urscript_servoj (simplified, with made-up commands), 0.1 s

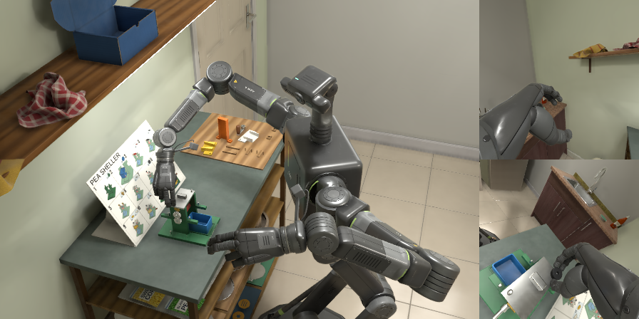R joints -66 135 49 95 141 -42 -62, 461 -175 166, 0 -1 -100, 16 99 -1, 24, tips 15 28 124, 23 66 125, 6 67 125, -10 40 66, -21 39 60. L joints 84 118 -48 123 -70 41 -141, 334 420 508, 61 -45 -65, -80 -35 -50, 61, tips 15 -8 124, 24 -85 125, 6 -85 125, -10 -40 66, -21 -39 59. Torso joints 368. Base. Camera 406 1268 1382, -11 -80 -59, -99 16 -3
right: servoj([-1.1598, 2.3485, 0.8539, 1.6631, 2.4568, -0.7279, -1.0868])
right: rq_move(192)
right: set_thumb([0.015, 0.028, 0.124])
right: set_index([0.023, 0.066, 0.125])
right: set_middle([0.006, 0.067, 0.125])
right: set_ring([-0.010, 0.040, 0.066])
right: set_little([-0.021, 0.039, 0.060])
left: servoj([1.4628, 2.0647, -0.8432, 2.1421, -1.2178, 0.7118, -2.4558])
left: rq_move(92)
left: set_thumb([0.015, -0.008, 0.124])
left: set_index([0.024, -0.085, 0.125])
left: set_middle([0.006, -0.085, 0.125])
left: set_ring([-0.010, -0.040, 0.066])
left: set_little([-0.021, -0.039, 0.059])
set_torso([0.368])
set_base([0.000, 0.000, 0.0000])

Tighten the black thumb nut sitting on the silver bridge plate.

right: servoj([-1.1443, 2.3905, 0.8070, 1.6178, 2.5822, -0.7743, -1.2591])
right: rq_move(247)
right: set_thumb([0.017, 0.052, 0.116])
right: set_index([0.022, 0.055, 0.122])
right: set_middle([0.006, 0.056, 0.121])
right: set_ring([-0.010, 0.040, 0.064])
right: set_little([-0.021, 0.039, 0.058])
left: servoj([1.4636, 2.0656, -0.8440, 2.1426, -1.2169, 0.7118, -2.4566])
left: rq_move(91)
left: set_little([-0.021, -0.039, 0.060])
set_base([0.000, 0.000, -0.0001])
